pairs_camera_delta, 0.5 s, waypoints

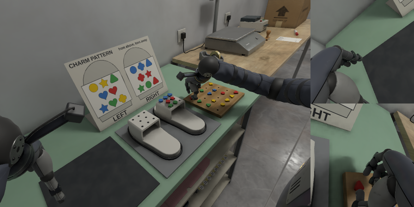R 172 -35 814, 9 80 60, -24 -57 79, 17, tips 17 25 106, 17 69 108, 6 43 74, -10 40 66, -22 39 59. L -225 158 364, 10 81 58, 68 37 -63, 96, tips 15 12 123, 21 -103 125, 4 -106 126, -13 -107 121, -28 -104 102. Camera 491, -10 -81 -58

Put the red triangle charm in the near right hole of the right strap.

R: position x=+2 y=+16 z=+11 rotation rx=+0.0 ry=+0.5 rz=+0.3 grip=+1 thumb thumb_x=+0 thumb_y=+0 thumb_z=+1 index index_x=+0 index_y=-1 index_z=+0 middle middle_x=+0 middle_y=+0 middle_z=+0 ring ring_x=+0 ring_y=+0 ring_z=+0 little little_x=+1 little_y=+0 little_z=+0 | L: position x=+0 y=+0 z=+0 thumb thumb_x=+0 thumb_y=-1 thumb_z=+0 index index_x=+0 index_y=-1 index_z=+0 middle middle_x=+0 middle_y=+0 middle_z=+0 ring ring_x=+0 ring_y=+0 ring_z=+0 little little_x=+0 little_y=+0 little_z=+0
